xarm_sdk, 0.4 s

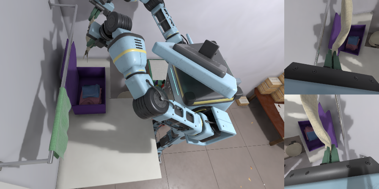R 509 -316 614, 57 15 -81, 82 -1 57, 2. L 507 -122 614, 59 -32 -74, -79 0 -62, 2. Base. Camera 419 498 1139, -18 -54 -82, -98 12 13
right.set_servo_cartesian([509.3, -315.7, 613.9, 144.8, -7.7, 94.4])
right.set_gripper_position(19)
left.set_servo_cartesian([506.9, -122.5, 614.0, -140.3, -14.8, -101.8])
left.set_gripper_position(18)
base.move(0.0, 0.0, 0.0)

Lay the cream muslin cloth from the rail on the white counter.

right.set_servo_cartesian([487.3, -299.1, 608.8, 143.5, -7.4, 94.8])
right.set_gripper_position(32)
left.set_servo_cartesian([484.6, -106.8, 609.1, -142.5, -14.6, -100.6])
left.set_gripper_position(31)
base.move(0.1, -0.1, 0.0)
